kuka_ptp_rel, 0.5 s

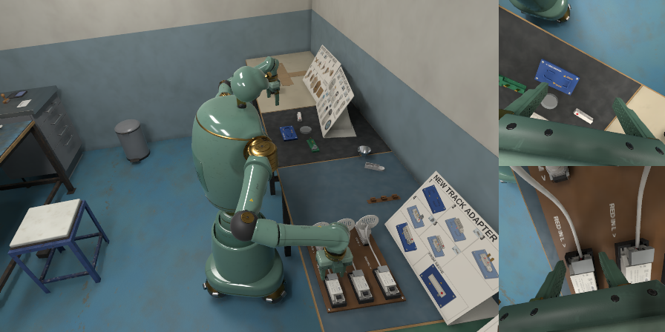R joints 105 129 -110 112 -126 90 -118, 175 -603 49, -1 -1 -100, 97 -23 -1, 57. L joints 56 74 -24 110 149 -150 90, 422 439 214, 0 0 -100, 0 100 0, 110. Torso joints 259. Base. Camera -226 -1116 1055, 22 75 -62, 93 -35 -10

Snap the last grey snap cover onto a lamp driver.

R: PTP_REL {A1 -5.29, A2 -5.75, A3 16.45, A4 -0.95, A5 2.83, A6 12.89, A7 -1.82}
R: GRIP(59.5)
L: PTP_REL {A1 0.55, A2 0.21, A3 -0.29, A4 0.09, A5 0.43, A6 -0.13, A7 0.23}
SET_torso({t1 -1.7})
